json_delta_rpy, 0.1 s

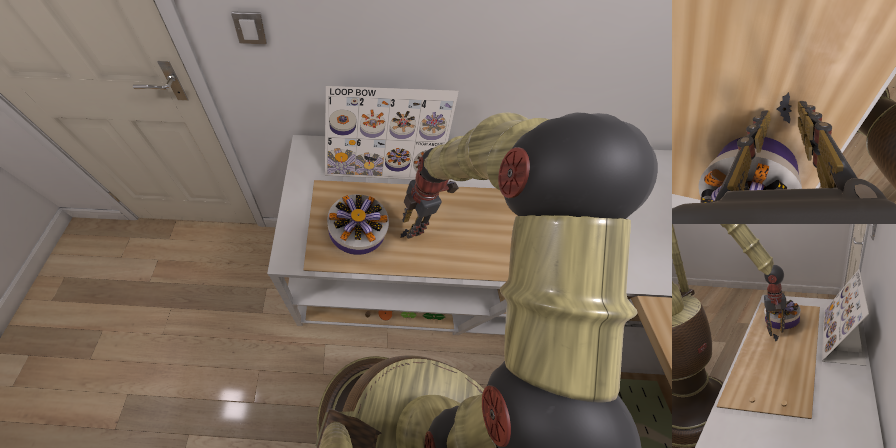R 552 153 60, 0 0 -100, -78 -63 -1, 44. Base. Camera 41 217 851, 47 17 -86, 34 -94 0

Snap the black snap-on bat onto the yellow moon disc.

{"arm": {"position": {"x": -0.7, "y": -0.2, "z": -5.6}}}
